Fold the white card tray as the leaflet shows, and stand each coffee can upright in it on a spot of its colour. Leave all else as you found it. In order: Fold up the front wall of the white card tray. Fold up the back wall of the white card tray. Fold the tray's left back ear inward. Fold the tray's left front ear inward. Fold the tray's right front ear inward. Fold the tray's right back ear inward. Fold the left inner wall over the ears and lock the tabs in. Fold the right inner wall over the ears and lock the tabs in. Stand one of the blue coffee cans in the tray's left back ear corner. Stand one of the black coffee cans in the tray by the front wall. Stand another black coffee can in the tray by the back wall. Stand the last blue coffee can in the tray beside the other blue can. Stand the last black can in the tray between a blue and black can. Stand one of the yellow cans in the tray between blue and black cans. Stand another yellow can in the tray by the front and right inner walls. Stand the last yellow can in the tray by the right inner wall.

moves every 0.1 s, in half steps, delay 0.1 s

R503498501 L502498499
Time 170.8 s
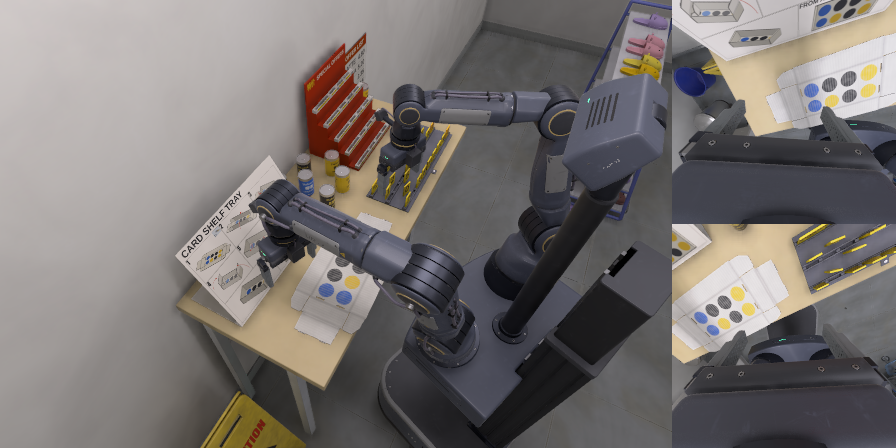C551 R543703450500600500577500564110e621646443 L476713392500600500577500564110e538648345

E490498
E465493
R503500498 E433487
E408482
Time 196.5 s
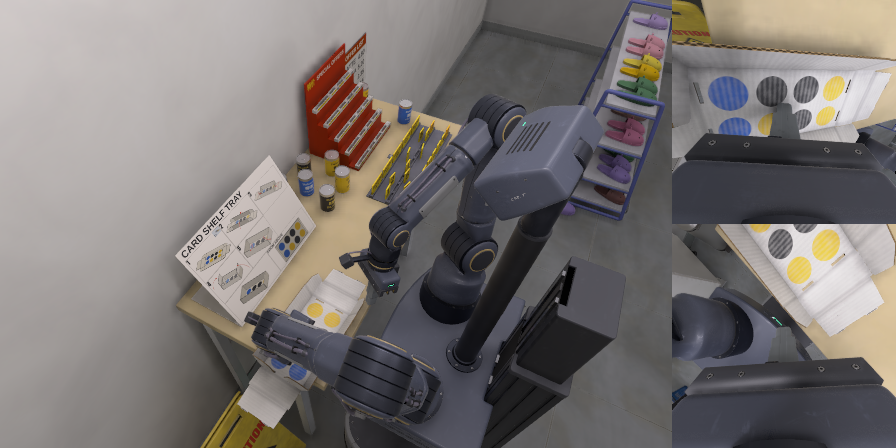C551 R522738383485597478462515591000e587645436 L481753365519594529551465578000e514648307

hold
R500500497
hold
R499500498
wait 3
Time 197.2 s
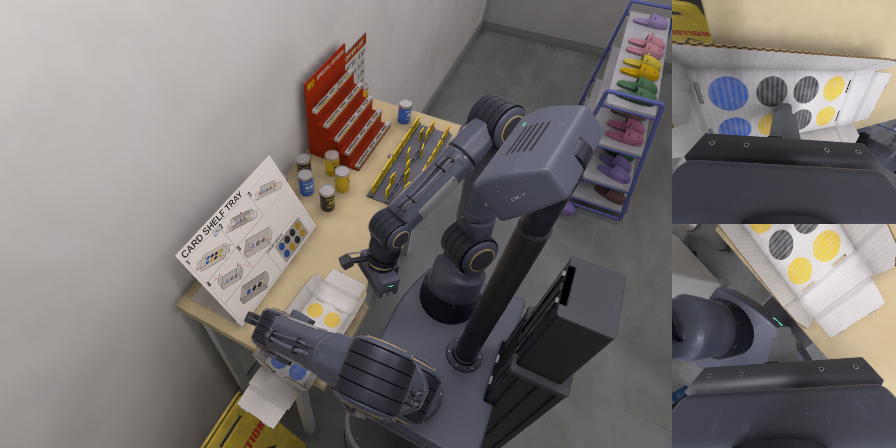C551 R522738382485597478462515591000e586645436 L481753365519594529551465578000e514648307

R510502497
R521510494500498500500
R516530495
R503548500500498500500
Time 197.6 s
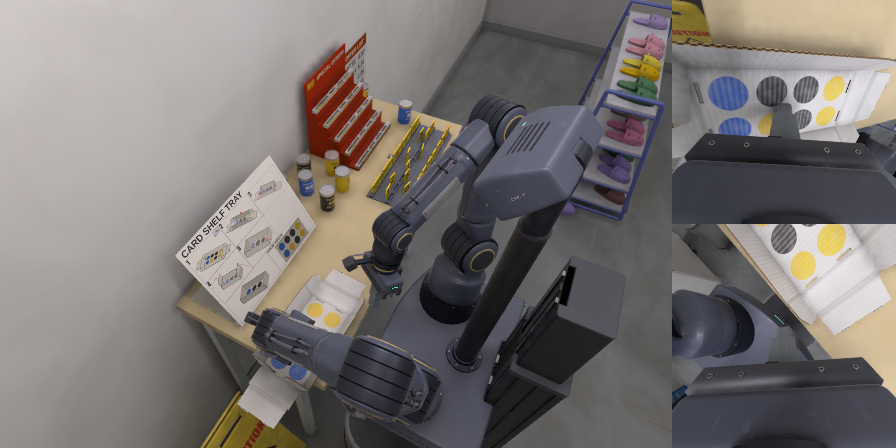C551 R524742381486597478461515591000e586645436 L481753365519594529551465578000e514648307

R483544513500496500500
R464528525501492502500
R448512527502488503500
R437502520502484503500
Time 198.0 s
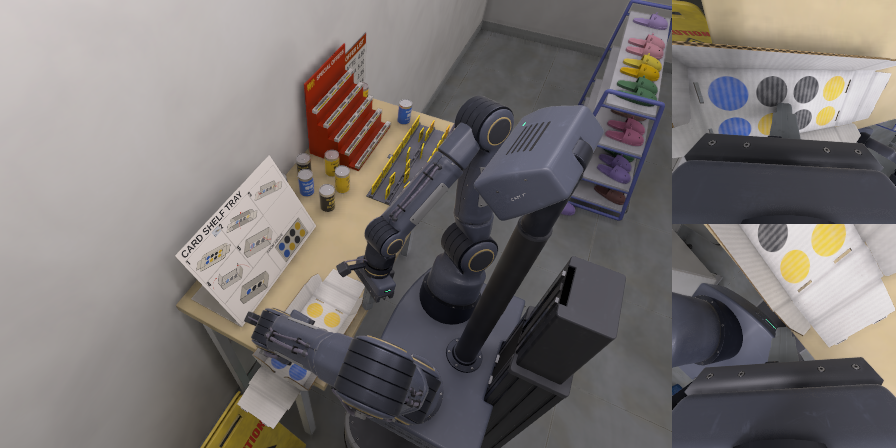C551 R516748386486597478454513588000e578645435 L481753365519594529551465578000e514648307

R435502504502482503500
R442506484504484505500
R450510468502482506500
R460514458502482506500
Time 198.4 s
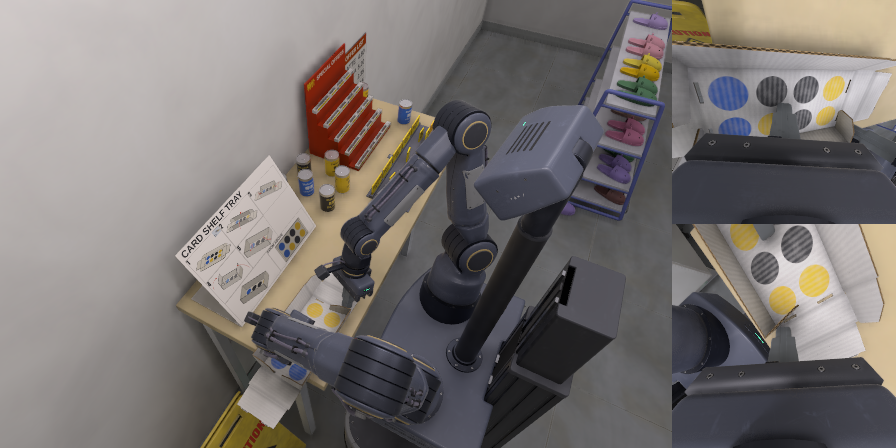C551 R505749384487597478444511582000e565647432 L481753365519594529551465578000e514648307

R481514459501488504500
R500510464500494503500
R507504480
R504502492
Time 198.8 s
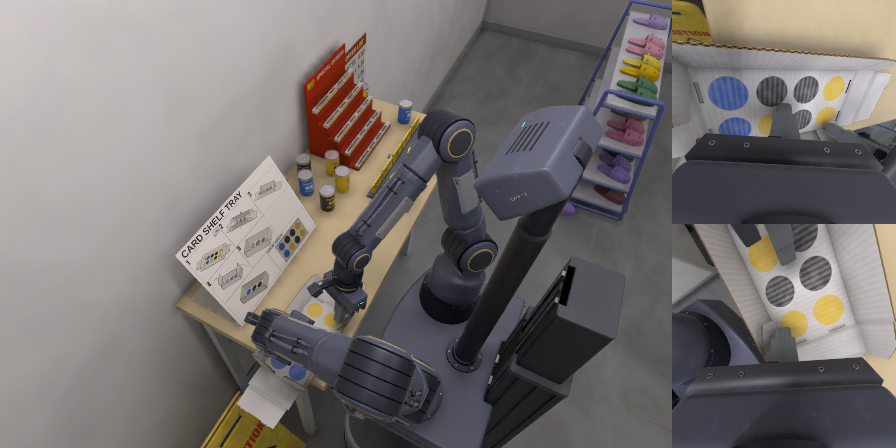C551 R503751377486597478439509578000e560648429 L481753365519594529552465578000e514648307

R502502496500500500500
R500498500
R495478514
R491454527
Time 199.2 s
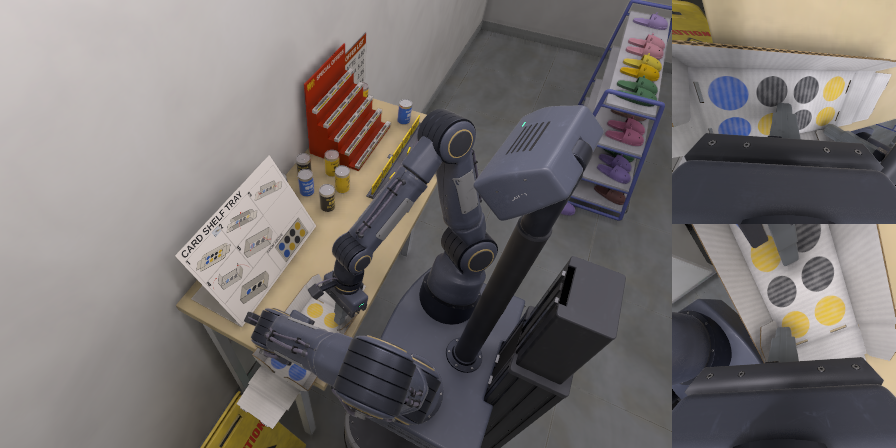C551 R502749378486597478438509578000e561648430 L481753365519594529551465578000e514648307

R492436532500498500500
R490434533501494502500
R471458550502486503500
R451486571504478505500e489508519
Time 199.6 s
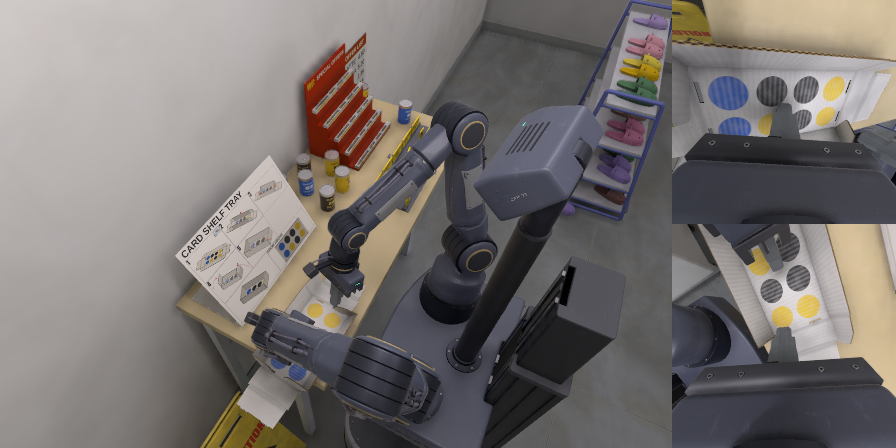C551 R498737386486597478434507575000e567647435 L481753365519594529552465578000e514648307

R438500583505472506500e475512519
R438502580503472508500
R442504575503474508500
R448510567505476506500
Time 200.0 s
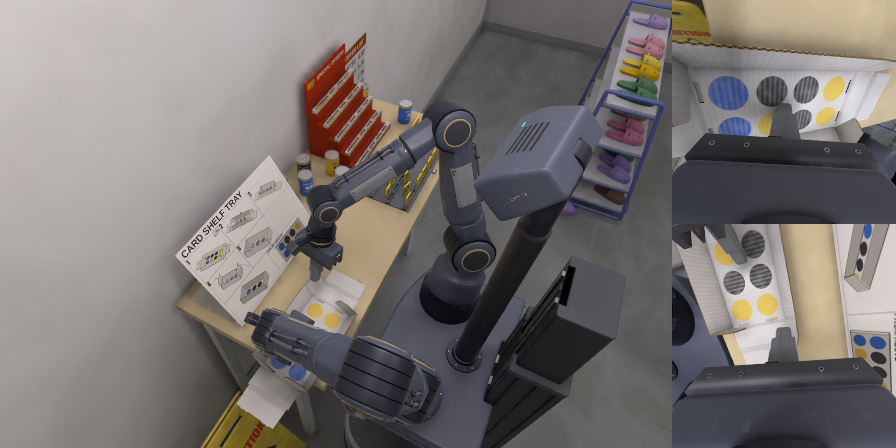C551 R485738403486596478420502560000e561650440 L481753365519594529551465578000e515648307

R469530544502484503500
R489548519501494502500
R510544497501498502500
R528530484
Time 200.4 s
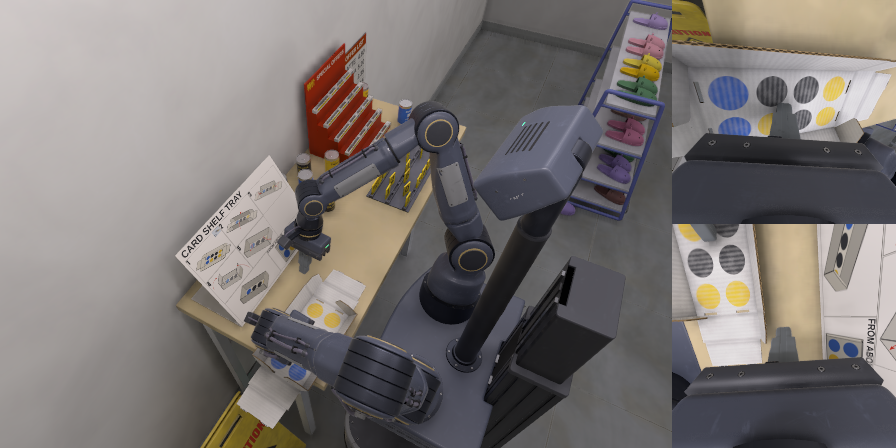C551 R481746409486597478416501554000e556653442 L481753365519594529551465578000e515648307

R544514469
R549504455
R536502442
R517504434
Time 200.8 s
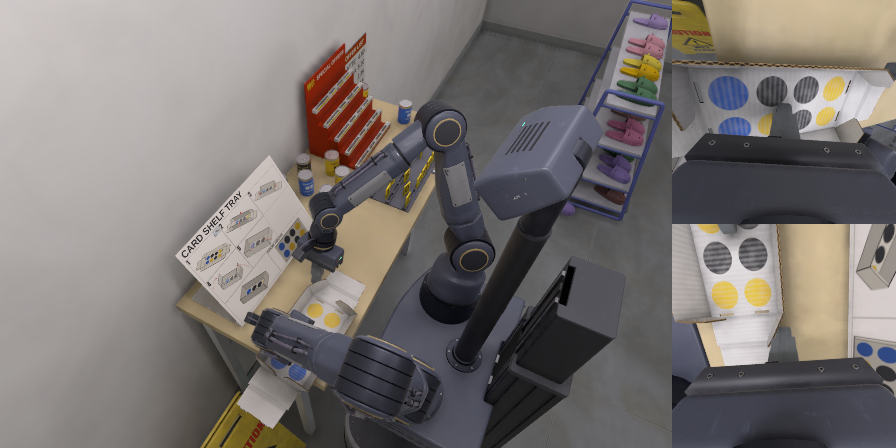C551 R490748398486596478416500554000e560651440 L481753365519594529551465578000e514648307

R494510436
R477514447
R469514466
R468510484
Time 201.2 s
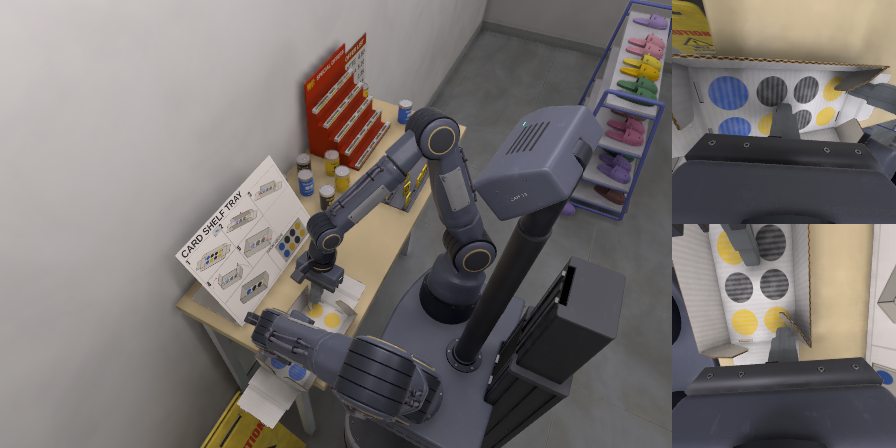C551 R485751389486597478416500554000e552652434 L481753365519594529551465578000e515648307

R480506497
hold
hold
hold
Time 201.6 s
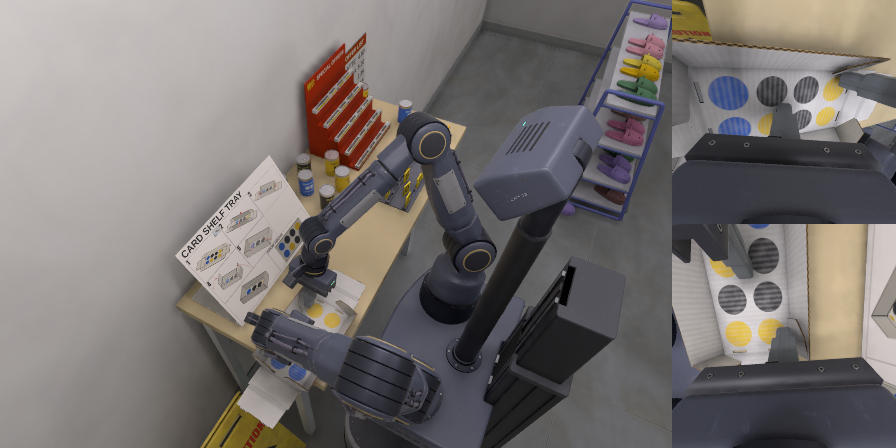C551 R483751389486597478416500554000e550653434 L481753365519594529551465578000e515648307

R513486500
R524470502
R525452503
R519444505
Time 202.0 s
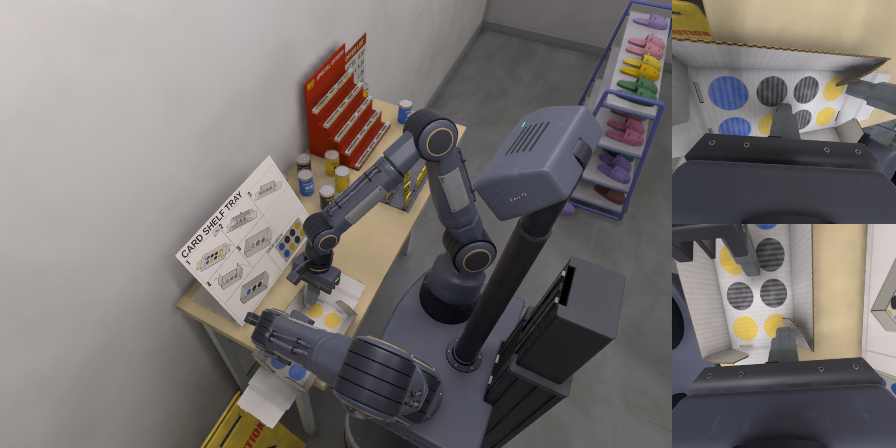C551 R487744389486596478416500554000e555651435 L481753365519594529551465578000e515648307

R514448505
R511460504502500499540
R516478501506500495540
R524494499512500493540
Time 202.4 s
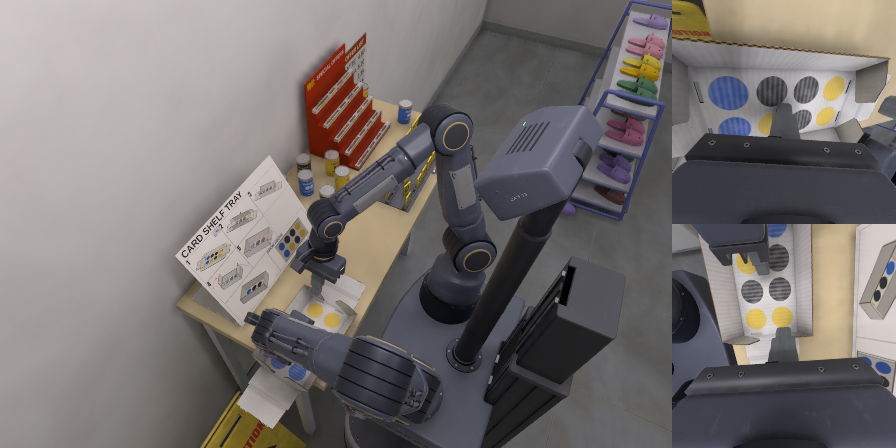C551 R491737390488597481416500554001e561649435 L481753365519594529551465578000e515648307

R530502497514500492540
R532502498515500491540
R530502497515500491540
R526502498511500491540
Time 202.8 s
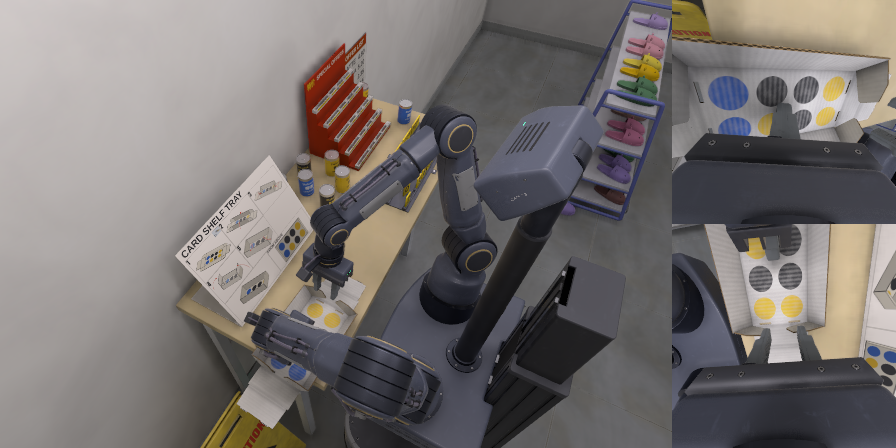C551 R496737389494599491416500554052e561648432 L481753365519594529551465578000e515648307

R516502498506500495540
R506500501503500498540
R501500502502500499529
hold
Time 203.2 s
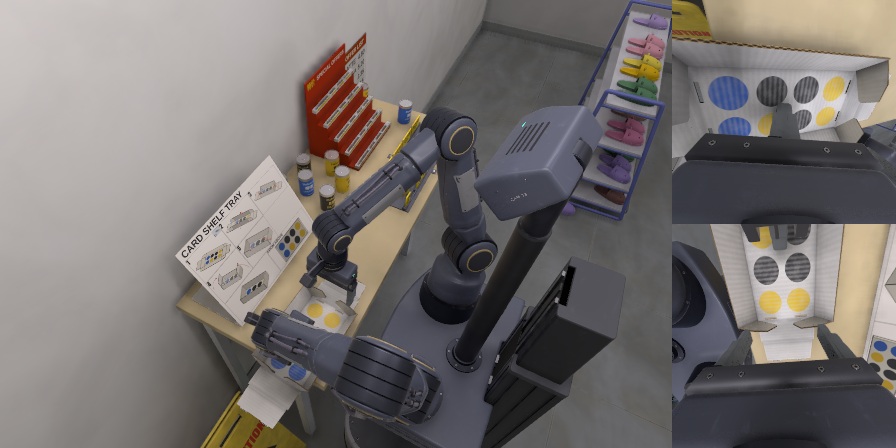C551 R498738389496600494416500554109e561648431 L481753365519594529551465578000e515648307

hold
R502498499
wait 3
R503504498503500498500
R503512498506500495500
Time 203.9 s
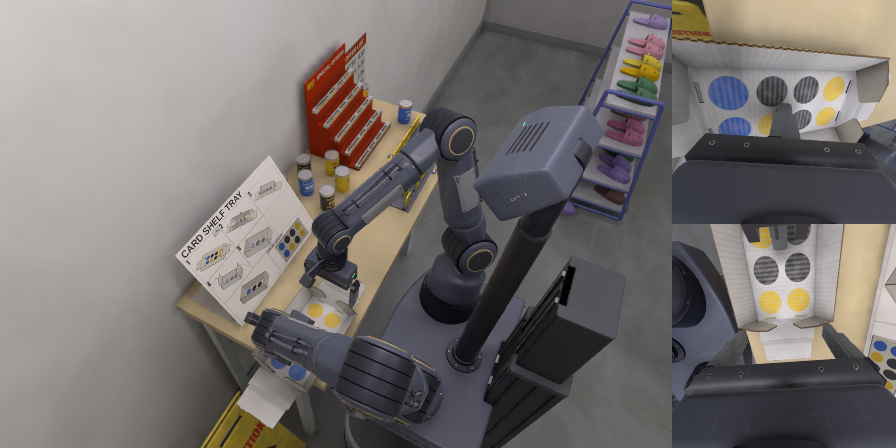C551 R498738389498600496416500554110e561648430 L481753365519594529551465578000e515648307

R502520499508502497500
R500524500508502497483 L503506500
R500518500 L503488500
R500510500502500499465 L502464499
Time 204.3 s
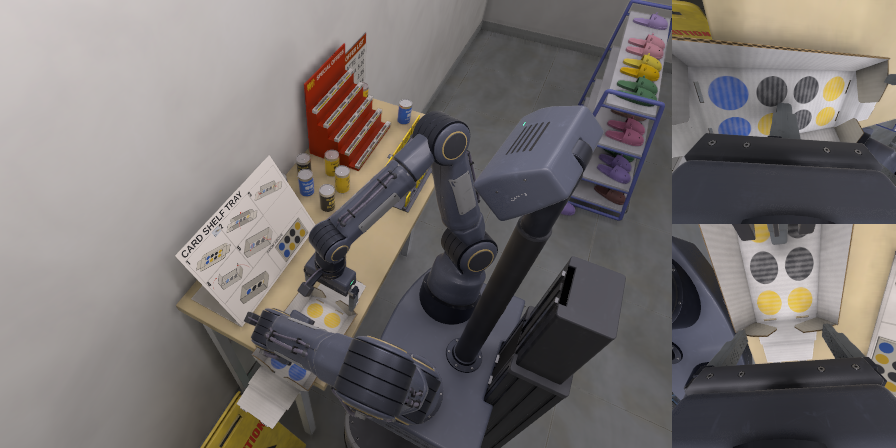C551 R498741389499600500416499555102e557649428 L481751365519594529551465579000e515648307

R503512500 L499440496
R501512502499498498465 L495432486
R501510502 L481442462505498496500
R503508500501500502485 L464458437511498491540
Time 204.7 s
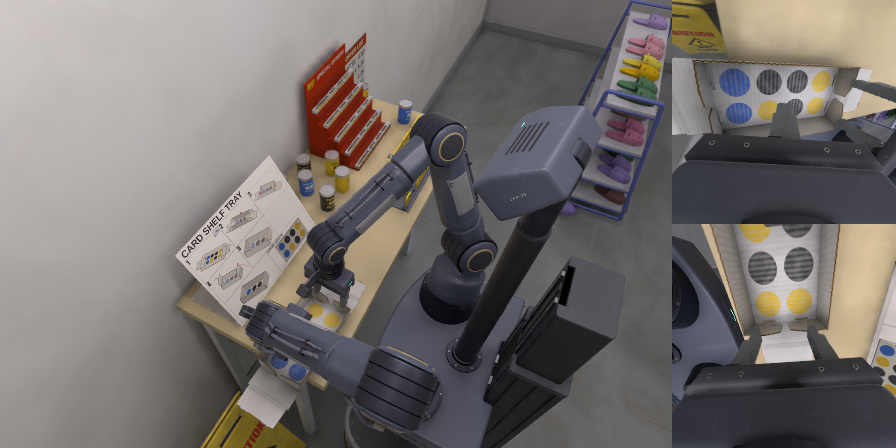C551 R498743389500600500416501554060e556649428 L479740361520593530551464578000e523648302

L453480423515500491500
R503506500500500500500 L448498419517502489500
L448516419514500489500
L449526418513500490500
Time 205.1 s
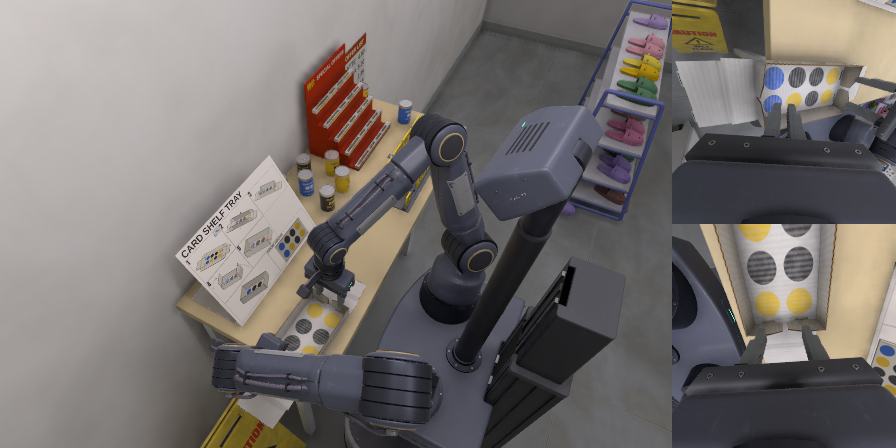C551 R498743389500600500416500554051e556649428 L466739341528586542547449573030e518648304

L451530419512500493500
L449530421512500493500
L449532421512500493500
L453534425511500494500
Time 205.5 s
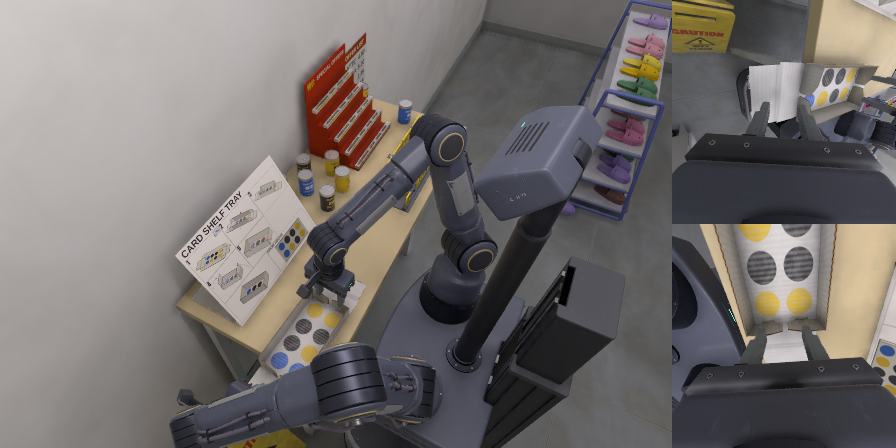C551 R498743389500600500416500554051e556649428 L456745325532581550544441568040e501653307

L462546438509500495500
L476560455506500495500
L490566480503500498500e444540503
L500560500
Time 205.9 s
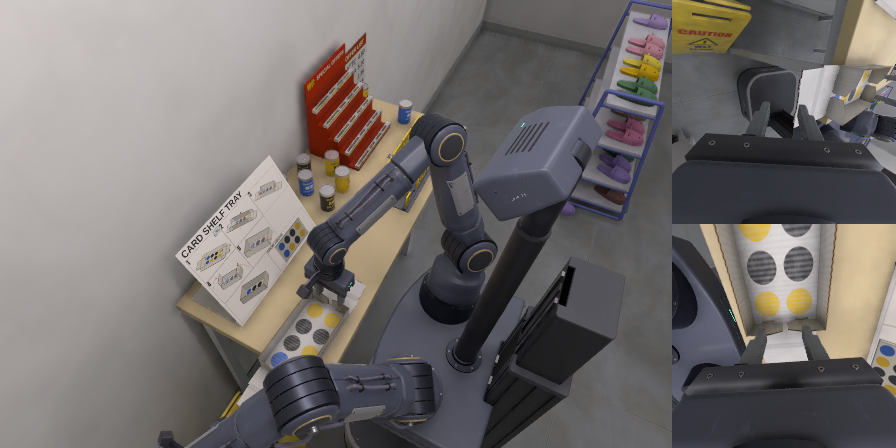C551 R498743389500600500416500554051e556649428 L450759315535576554541435564040e486663306

L505536506
hold
hold
hold
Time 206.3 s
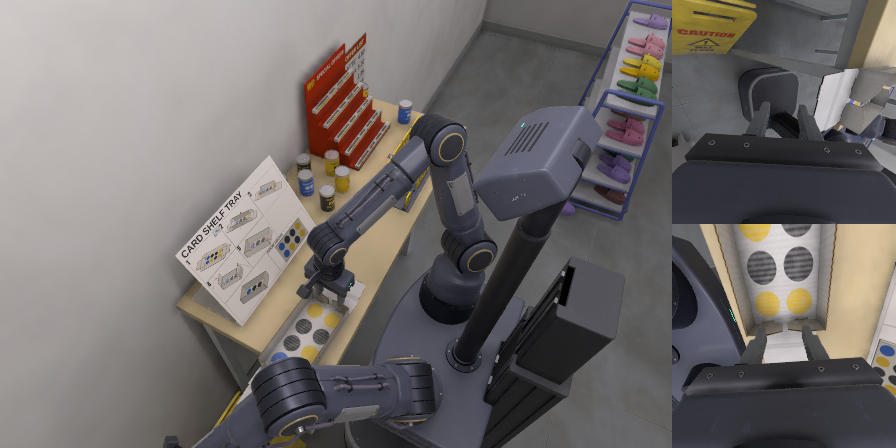C551 R498743389500600500416500554051e556649428 L450762316535577554542436564040e484665306

hold
L512496516
R502504499 L520492530
L518472524
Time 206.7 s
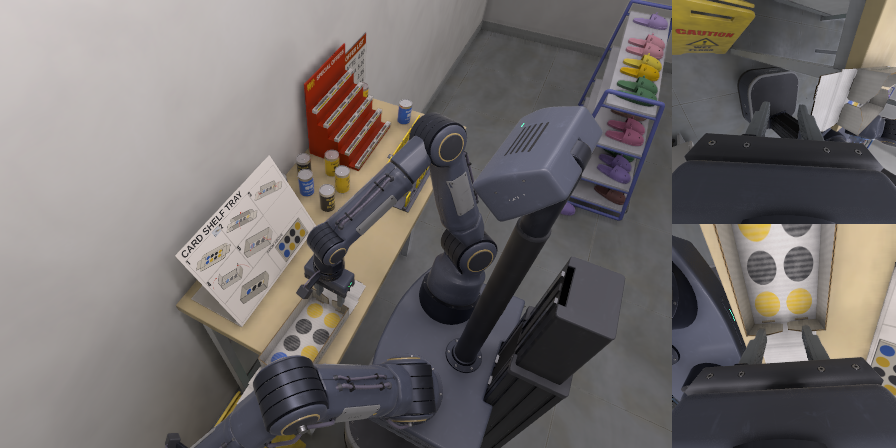C551 R498743389500600500416500554051e556649428 L452762319535577554542436564040e485663307

L511452514
R503506500 L515442519502500499500
L519442525503500498500
L524448535505500496500
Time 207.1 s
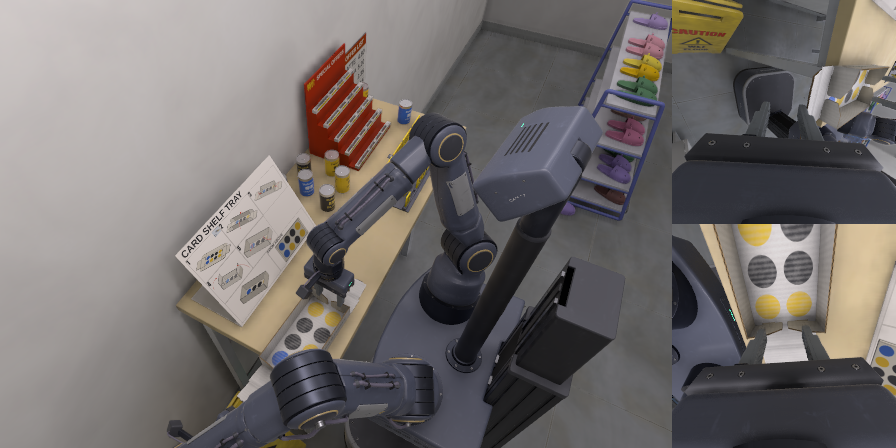C551 R497743389500600500416500554051e556649428 L455749323535576555541435564039e494657307

L529456544
L530464545497500502500
L531468547490500507500
L530472542488500507500
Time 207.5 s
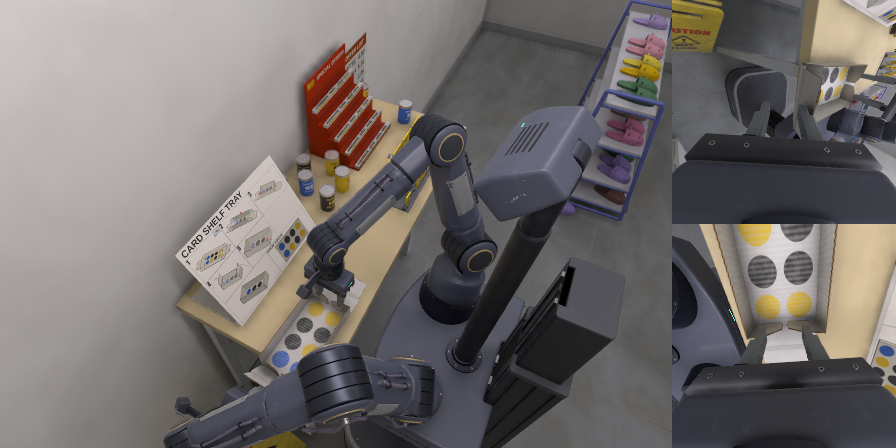C551 R497743389500600500416500554051e556649428 L461742333533579552542438566040e505652307

L526476538488500507500
L517484522
L506494508
hold
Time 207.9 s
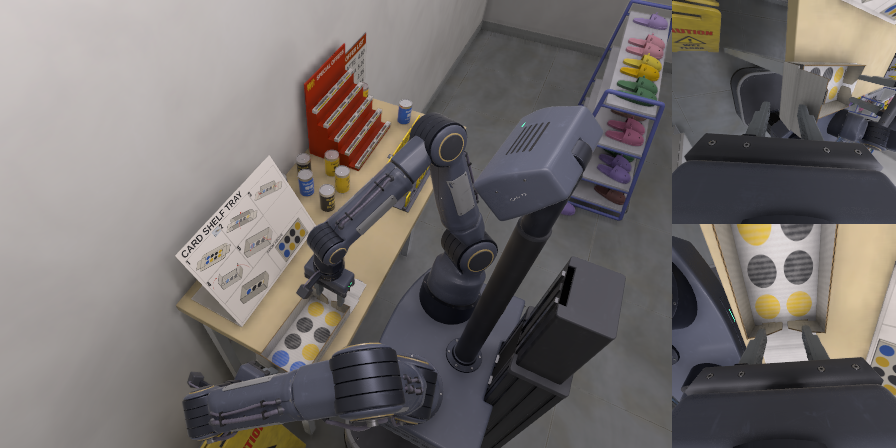C551 R498743389500600500416500554051e556649428 L464739337531582548544443569040e512649306

hold
L514498522500502500500
L526502543498502501500
L529510548495500504500
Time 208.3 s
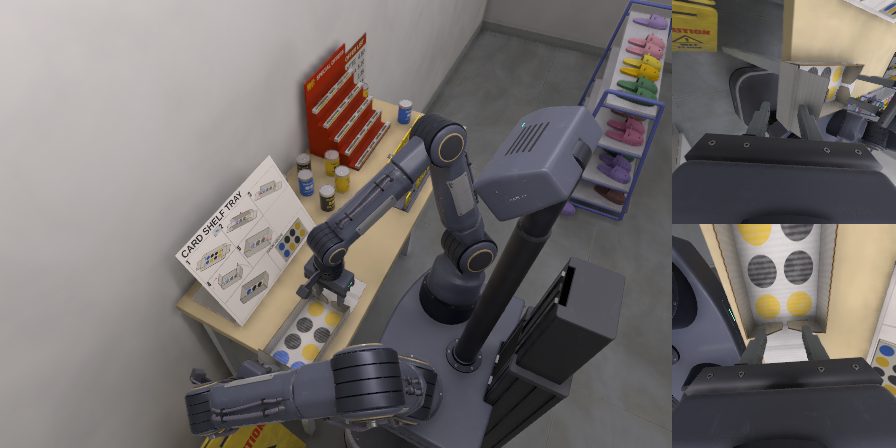C551 R498743389500600501416500554051e556649428 L467740342531582547545443569039e513649306

L526518538490500507500
L518518527483502513500
L511514514473500518500
L506514508470500520500
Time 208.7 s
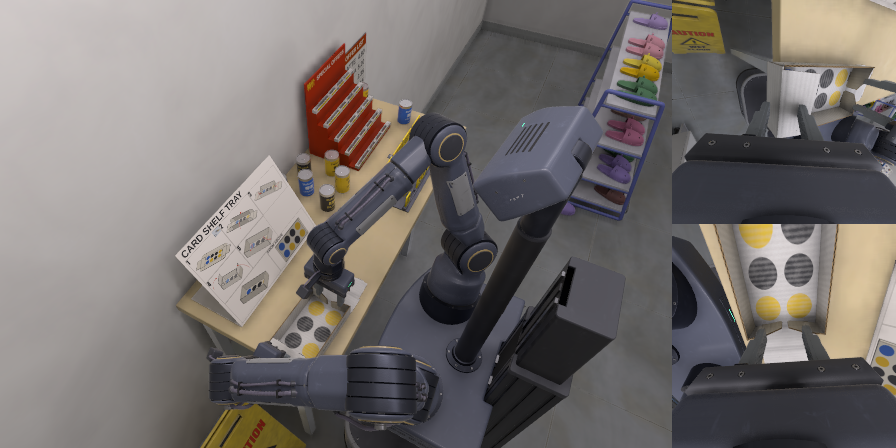C551 R498743389500600501416500554051e556649428 L470743347522591534550459577040e518648304

L504514505469500522500
L504514505467500520500
L502512503467500520500
L504516502469500522500
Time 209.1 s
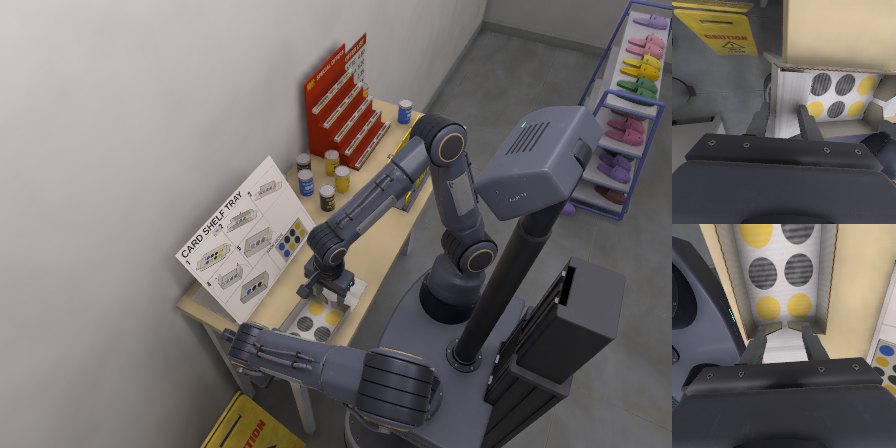C551 R498743389500600500416500554051e556649428 L470746348510599514554483583040e521648303

L503518500470500520495
L500518497475500517500
L498516494480500513491
L495516491483500511500
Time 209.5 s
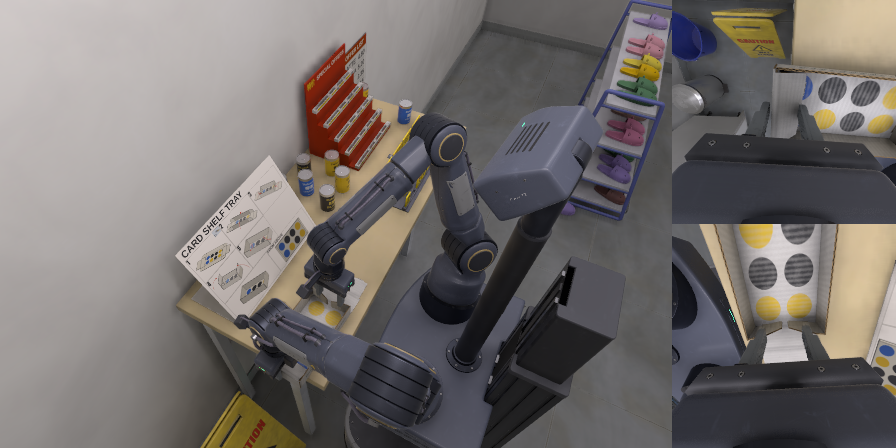C551 R497743389500600500416500554051e556649428 L470749347497600495555506584033e519648305

L494514489486500508490
L494512489491500505500
L497510490497500502490
L495510486498500501490
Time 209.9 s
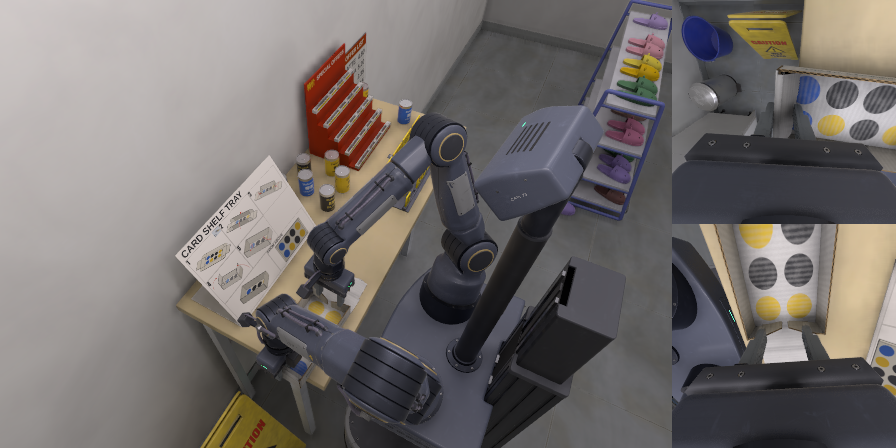C551 R497743389500600500416500554051e556649428 L469750346493599490555512583024e518648306

L493508485496498501490
L493506485494498502490
L496504488495500504490
L497504492497500502490
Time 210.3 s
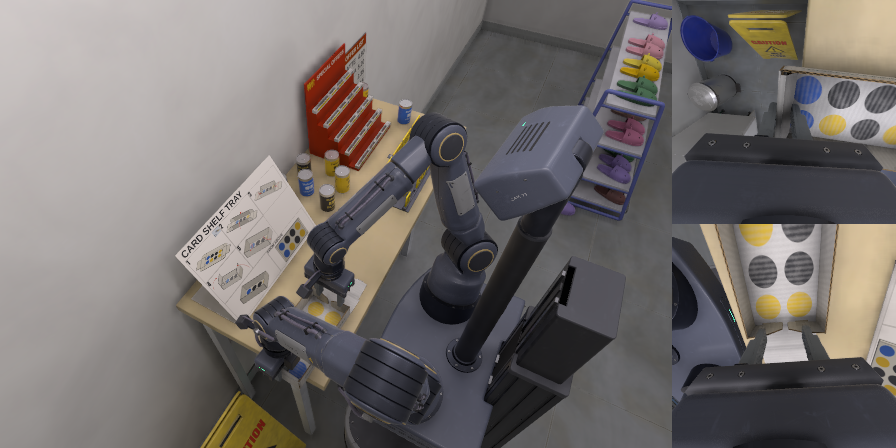C551 R498743389500600500416500554051e556649428 L468750345493599490555512583017e518648305

L498504494496498501491
L499504496494498502493
L500504497495500504495
L500504497497500502495
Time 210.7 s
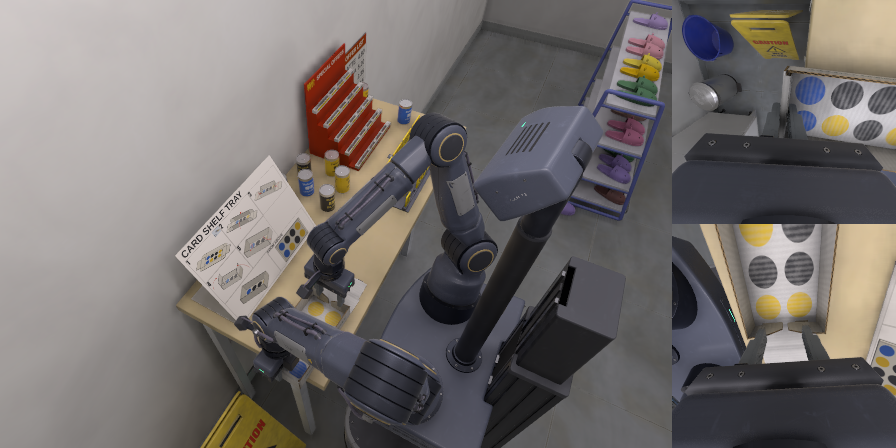C551 R498743389500600500416500554051e556649428 L468750344493599490554512583010e518648305

L500504497497500502497
L500508497
L500512497497500502503
L502514499
L500518497
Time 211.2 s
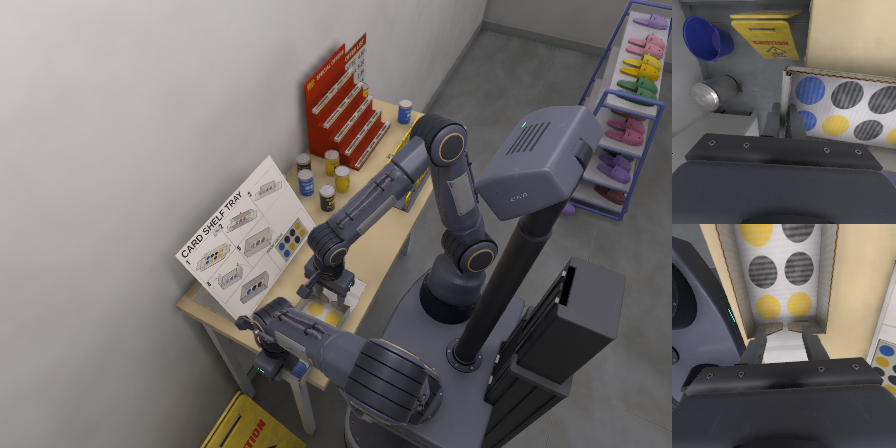C551 R498743389500600500416500554051e556649428 L468752344493599489554513583014e517648306

L502508499498500501500
hold
hold
L502498499500500500504
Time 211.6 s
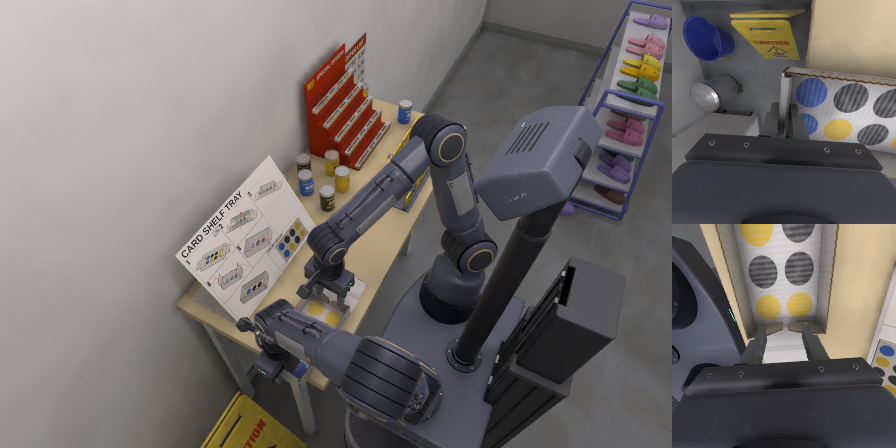C551 R498743389500600500416500554051e556649428 L468753344492599489554514583014e517648306

L502496499
L500494500500500500528
L503488500505500496500
L503484500511500494500
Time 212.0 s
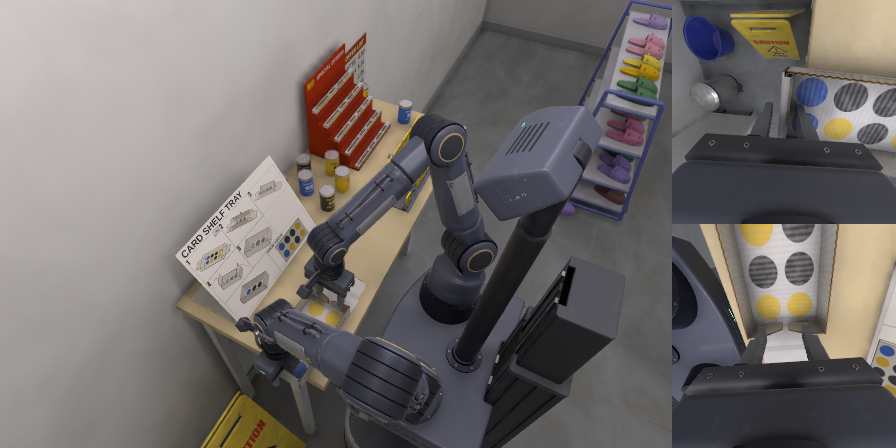C551 R498743389500600500416500554051e556649428 L468752344494599490555512583046e517648306

L501488502509500495500
hold
hold
hold
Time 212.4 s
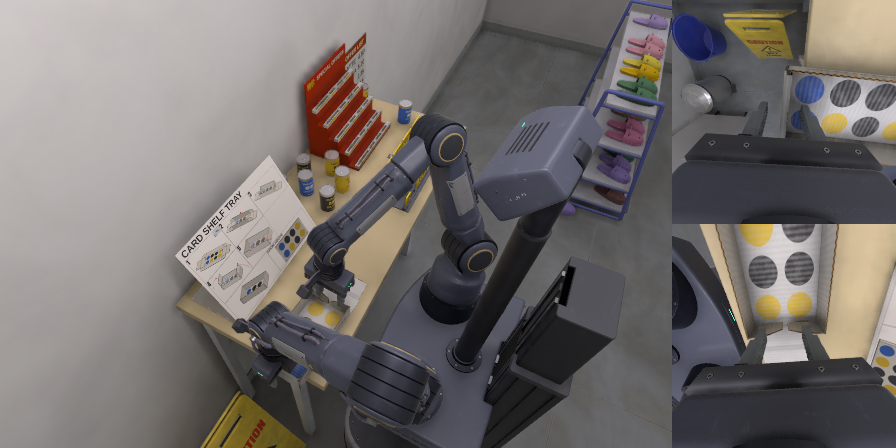C551 R498743389500600500416500554051e556649428 L468750344496600494555507583046e519648305

L504506502492500503484
L505510504488500507474
L502508503492500506500
L500504500498500504460
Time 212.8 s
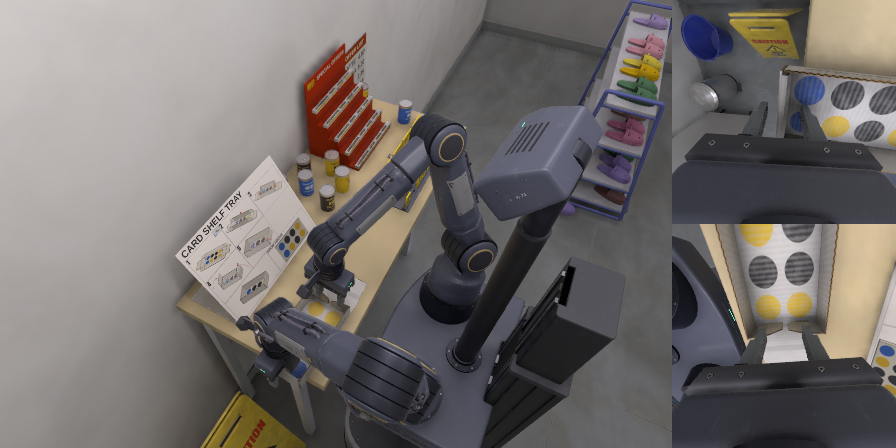C551 R498743389500600500416500554051e556649428 L468752345493599489554514583041e517648306

L500500497500500500460
L500496497
L502494499
L502494499
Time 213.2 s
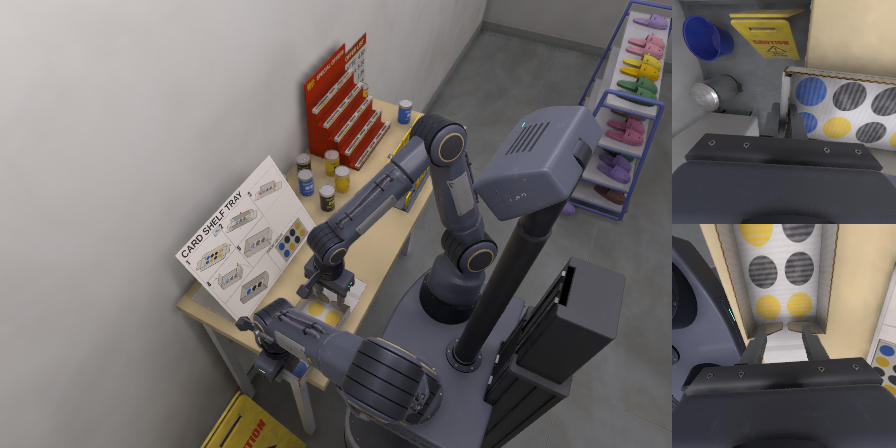C551 R498743389500600500416500554051e556649428 L468751344493599490555512583011e517648306

hold
hold
L500500497
hold
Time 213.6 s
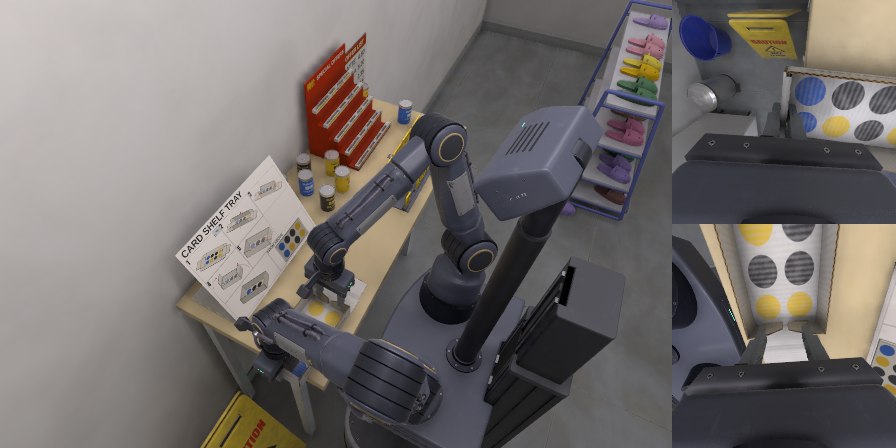C551 R498743389500600500416500554051e556649428 L468751344494599491555511583010e518648305

L500500497495500504507
L500504497
L500506497495500504510
L499508498495500504500
L500506500
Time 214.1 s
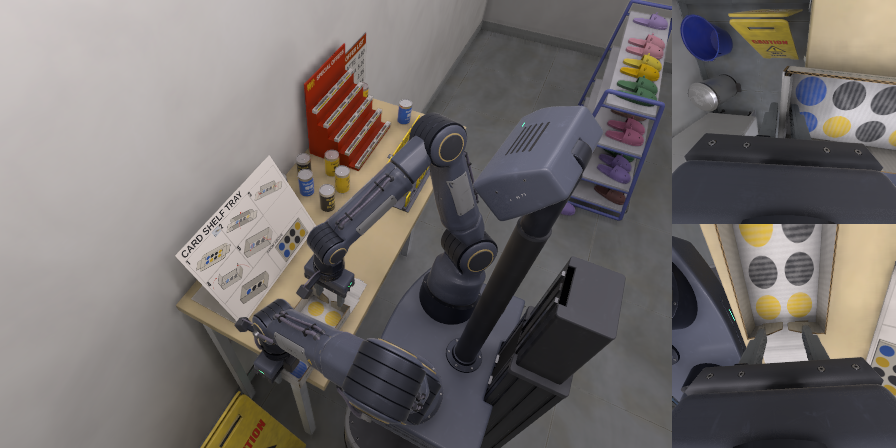C551 R498743389500600500416500554051e556649428 L468752344493599489554513583020e517648306

hold
L503500500
hold
hold
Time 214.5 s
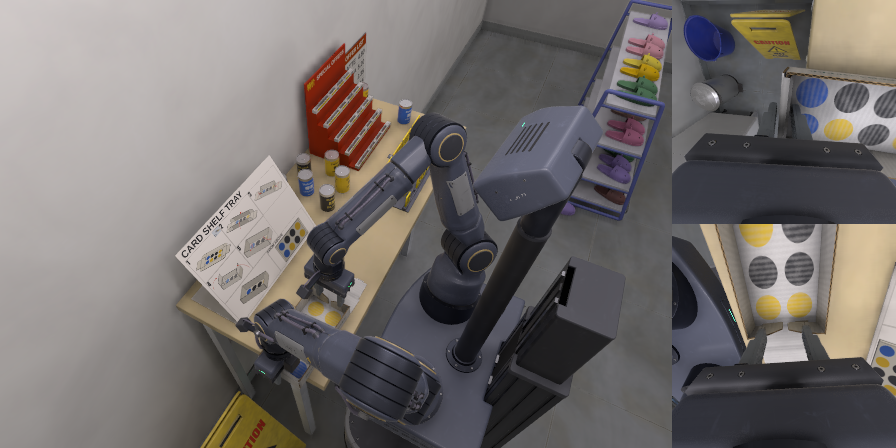C551 R498743389500600500416500554050e556649428 L468753344492599488554514583020e517648306

hold
hold
L502498499500500500494
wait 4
L501498502500500500504
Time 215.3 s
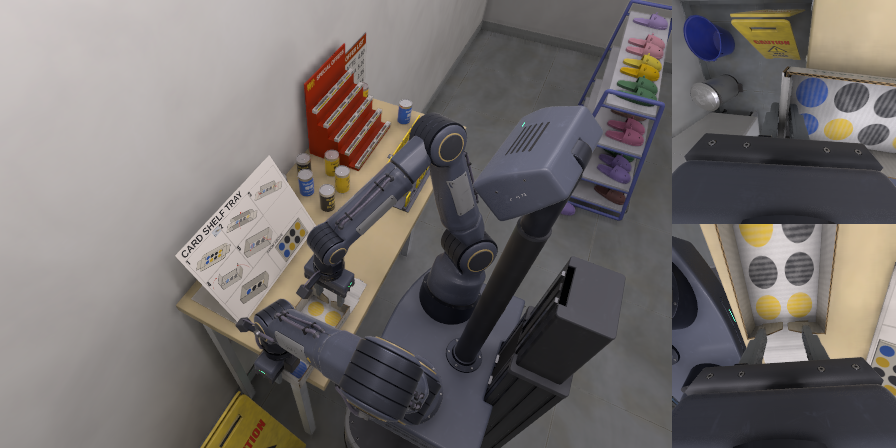C551 R498743389500600500416500554050e556649428 L468753344493599489554514583014e517648306

L501496502
L503494500500500500532
L503488500505500496500
L503484500512500493500
L500488500
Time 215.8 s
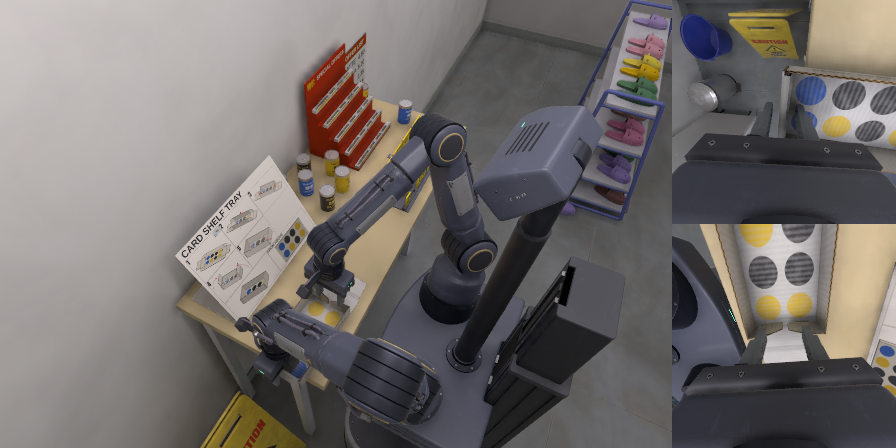C551 R498743389500600500416500554050e556649428 L468751344495600493555509583046e518648305

hold
hold
hold
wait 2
L506458505506500495500
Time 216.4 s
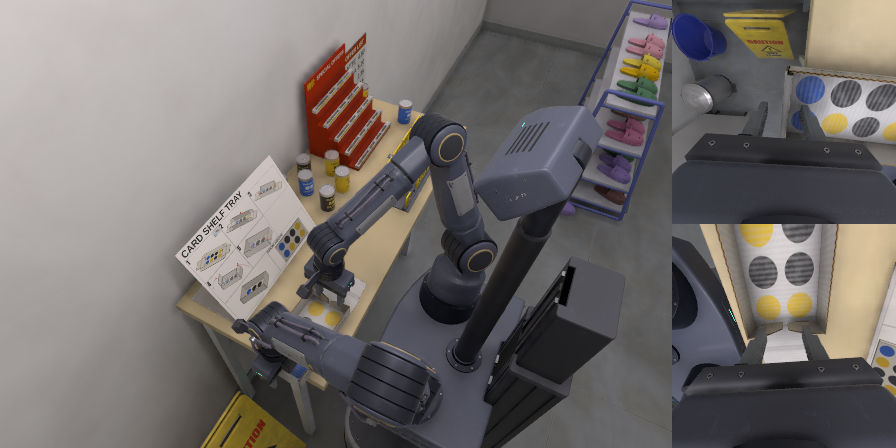C551 R498743389500600500416500554050e556649428 L468749344497600494555507584046e519648305

L511424514511500491500
L520444530509500495500
L529484541
L523508530
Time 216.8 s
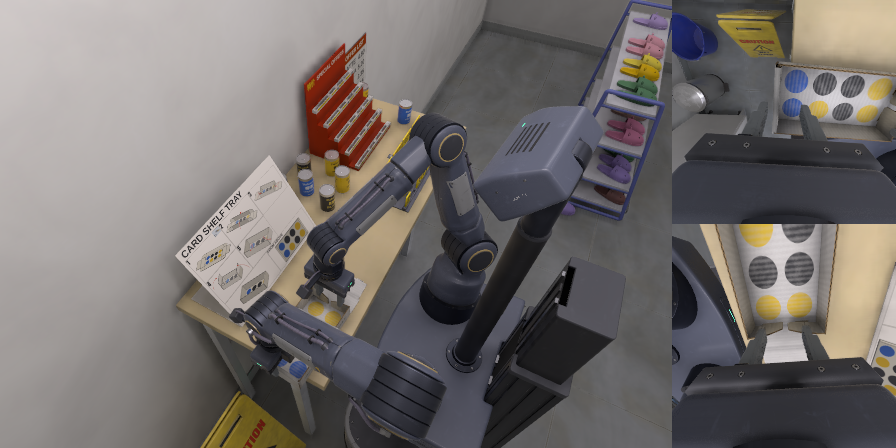C551 R498743389500600500416500554050e556649428 L472740350499600500555500584046e523648301

L509516511
L501516502502500499500
L500512500
hold
